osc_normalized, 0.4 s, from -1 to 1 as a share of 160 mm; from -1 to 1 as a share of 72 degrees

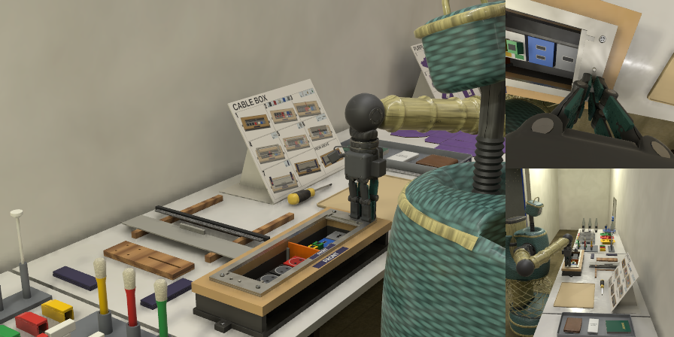R 487 -169 94, -1 0 -100, 22 -98 0, 8. Base. Camera -620 964 698, 77 -57 -30, -60 -80 -2

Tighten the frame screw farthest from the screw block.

[-0.015, -0.046, 0.000, -0.004, 0.000, -0.624, 1.00, 0.000, 0.000, 0.000]
